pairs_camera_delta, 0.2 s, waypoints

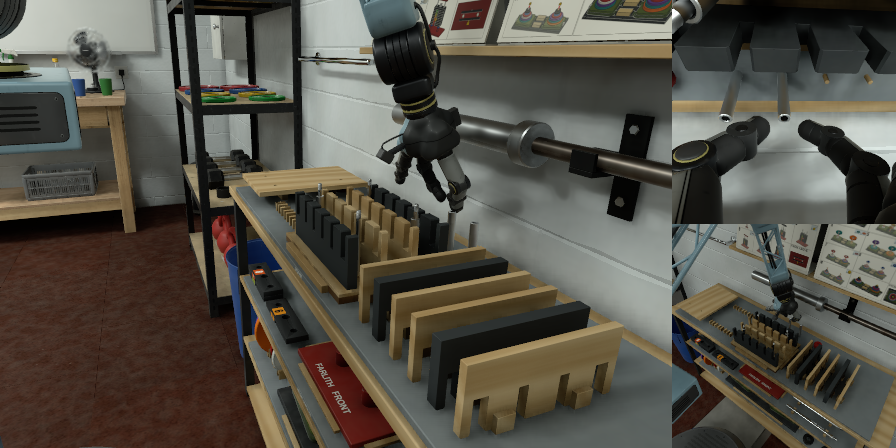R 209 -53 928, 36 79 49, -36 -37 86, 28, tips 0 -27 176, 30 125 157, 0 25 178, -30 124 157. Camera 389, 1 -94 -33

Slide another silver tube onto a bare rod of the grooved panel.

position x=+0 y=+0 z=+0 rotation rx=-0.1 ry=+0.1 rz=-0.2 grip=-1 thumb thumb_x=+0 thumb_y=+0 thumb_z=+0 index index_x=+0 index_y=-1 index_z=+0 middle middle_x=+0 middle_y=+1 middle_z=+0 ring ring_x=+0 ring_y=+0 ring_z=+0
